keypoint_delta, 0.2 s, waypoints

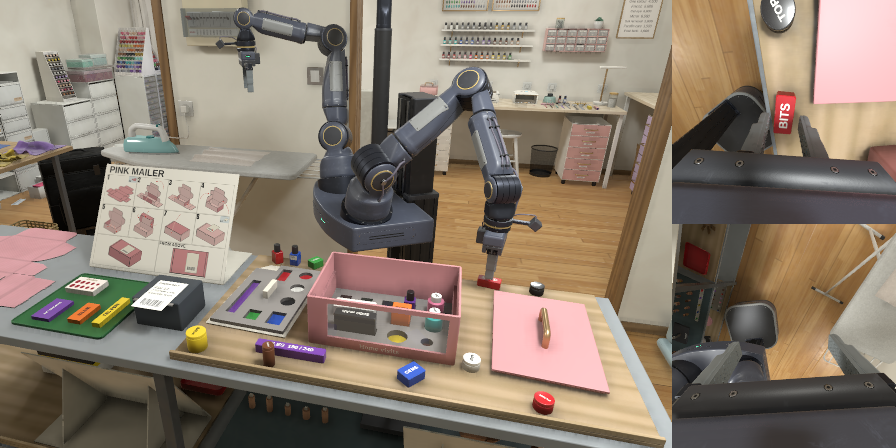R -312 221 1743, 0 100 0, -27 0 96, 110. L 403 600 1077, 0 100 0, -43 0 -91, 36. Base. Camera 655, 0 40 92, 100 0 0

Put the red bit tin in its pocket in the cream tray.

R500500500 L500511500500501500501501500 B500500500
